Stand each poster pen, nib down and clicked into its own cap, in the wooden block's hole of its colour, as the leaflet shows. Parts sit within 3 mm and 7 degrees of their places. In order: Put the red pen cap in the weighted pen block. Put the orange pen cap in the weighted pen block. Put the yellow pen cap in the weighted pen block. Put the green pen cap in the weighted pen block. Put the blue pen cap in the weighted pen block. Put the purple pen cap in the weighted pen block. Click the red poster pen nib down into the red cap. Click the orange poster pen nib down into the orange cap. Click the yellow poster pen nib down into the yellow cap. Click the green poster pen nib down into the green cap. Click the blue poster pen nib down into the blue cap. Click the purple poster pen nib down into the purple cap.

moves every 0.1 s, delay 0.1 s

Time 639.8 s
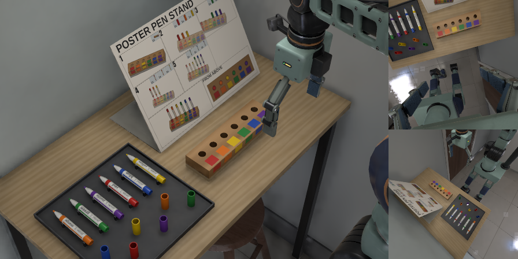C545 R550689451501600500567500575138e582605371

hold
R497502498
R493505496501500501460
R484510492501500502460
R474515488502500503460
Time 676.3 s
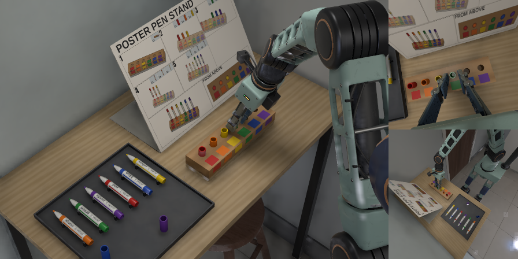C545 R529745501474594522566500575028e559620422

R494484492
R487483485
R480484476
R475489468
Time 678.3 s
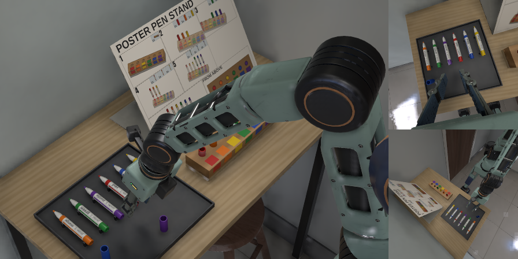C545 R470735429474594523566499575038e545609382

R470505463499500500500
R475506468
R482508476
R488508484
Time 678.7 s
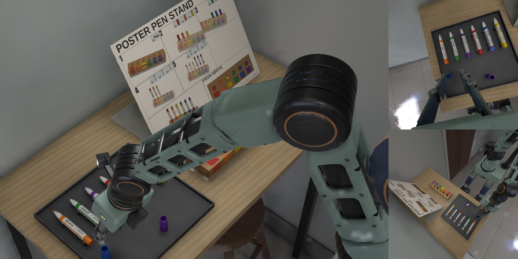C545 R458738413475594523567499574038e536612375

R494506493
R498504498
hold
hold
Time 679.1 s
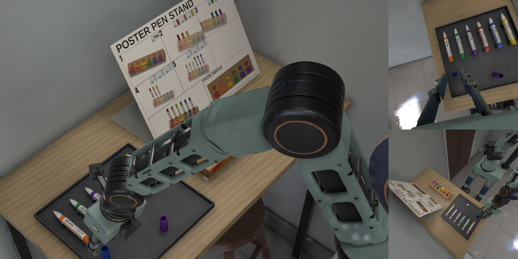C545 R456740411475594523567500575038e534613374

hold
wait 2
R500504501
R500509501
R500515501
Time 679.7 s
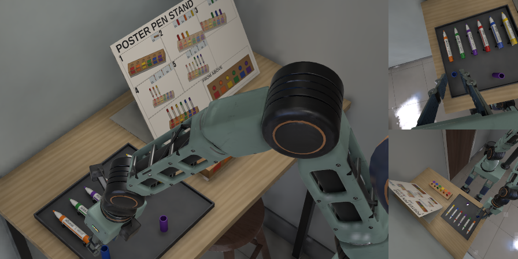C545 R456741411474594523566500575038e534613375

R500518501
R501516501
R500511500
R500506500
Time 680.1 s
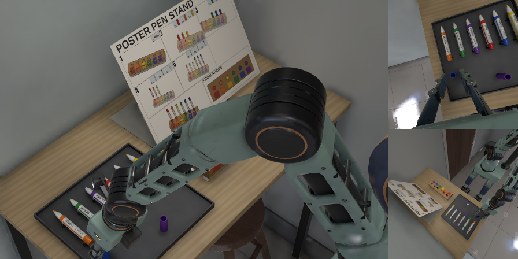C545 R456748411475594523566500575038e529616375

hold
hold
R500499500500500500462
hold
hold
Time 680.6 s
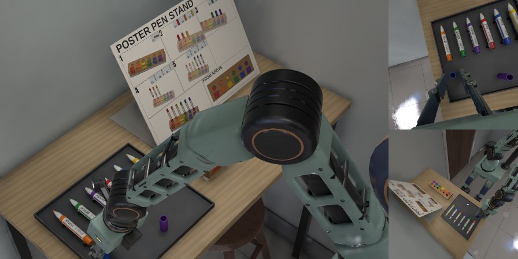C545 R456749411474594523566500575038e528616375

hold
hold
hold
hold
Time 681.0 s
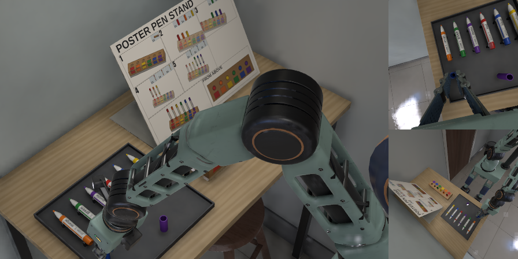C545 R456749411474594523566500575017e528616375

hold
R501496500
R501491501
R504486505
R508483510
R516481519
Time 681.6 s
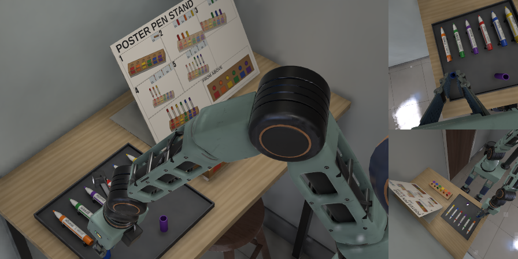C545 R457744413474594523566500575017e533614376

R522481528
R527483535
R530487537
R531488539
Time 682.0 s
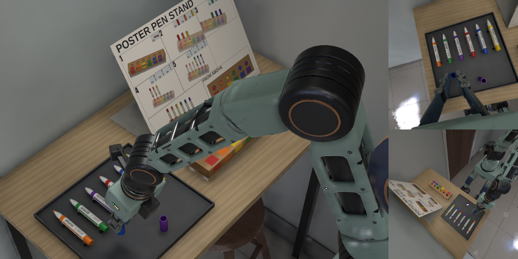C545 R468736425474594522566500575017e544610382

R531487539
R530487539
R530488539
R531488539
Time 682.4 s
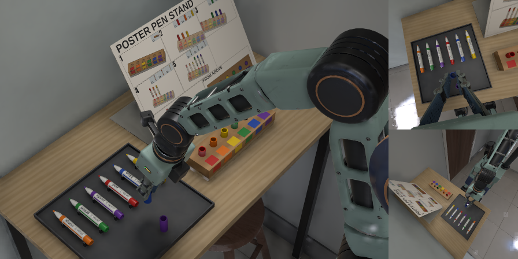C545 R481731442474594522566501575017e553608386

R531488539
R531490539
R531493540501500499500
R532497540
